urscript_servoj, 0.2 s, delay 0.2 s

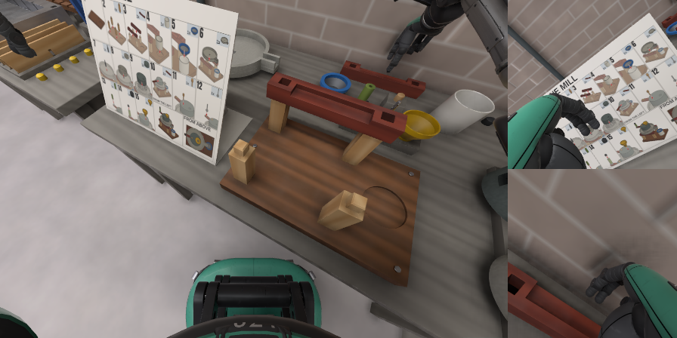R joints 94 36 -50 44 41 -68 31, 773 -437 76, 0 0 -100, 87 -49 0, 54, tips 15 12 124, 24 82 125, 6 81 125, -10 40 66, -21 39 59. L joints 20 63 45 131 90 -90 5, 444 329 256, 23 -10 -97, -88 41 -26, 50, tips 15 -14 124, 24 -79 126, 6 -79 126, -10 -40 66, -21 -39 59. Torso joints 100. Base. Head 0 42. Camera 221 0 383, 48 0 -88, 0 -100 0
servoj([1.6382, 0.6330, -0.8806, 0.7647, 0.7092, -1.1915, 0.5484]) # right
rq_move(112) # right
set_thumb([0.015, 0.012, 0.124]) # right
set_index([0.024, 0.082, 0.125]) # right
set_middle([0.006, 0.081, 0.125]) # right
set_ring([-0.010, 0.040, 0.066]) # right
set_little([-0.021, 0.039, 0.059]) # right
servoj([0.3515, 1.0944, 0.7829, 2.2852, 1.5719, -1.5658, 0.0823]) # left
rq_move(122) # left
set_thumb([0.015, -0.014, 0.124]) # left
set_index([0.024, -0.079, 0.126]) # left
set_middle([0.006, -0.079, 0.126]) # left
set_ring([-0.010, -0.040, 0.066]) # left
set_little([-0.021, -0.039, 0.059]) # left
set_torso([0.100])
set_base([0.000, 0.000, 0.0000])
set_head([-0.0008, 0.7341])

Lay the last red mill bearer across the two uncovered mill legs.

servoj([1.5660, 0.6376, -0.8802, 0.7818, 0.6874, -1.1268, 0.5830]) # right
set_ring([-0.010, 0.040, 0.067]) # right
set_thumb([0.015, -0.014, 0.125]) # left
set_head([0.0020, 0.7342])
